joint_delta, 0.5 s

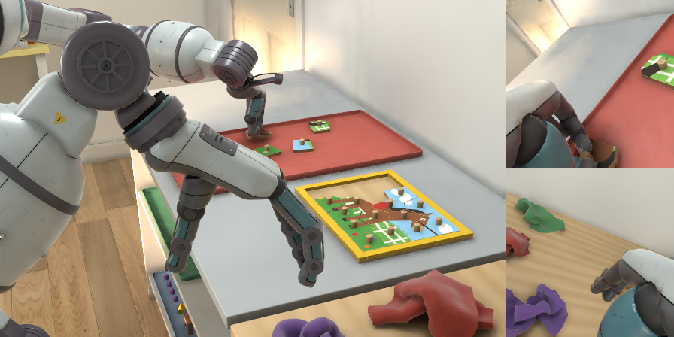R joints 63 54 -7 118 53 -98 27, 682 -397 263, 0 0 -100, 100 0 0, 119, tips 21 -14 152, 30 130 154, 6 130 155. L joints 40 72 -22 111 34 -103 113, 571 614 18, 0 3 -100, -2 -100 -3, 0, tips 24 -43 132, 27 -70 134, 9 -54 86. Torso joints 410. Base. Camera 787 -1026 654, -13 90 -41, 99 12 -4

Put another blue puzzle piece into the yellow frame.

L518504511512513473489500t501491497i501507497m500500493
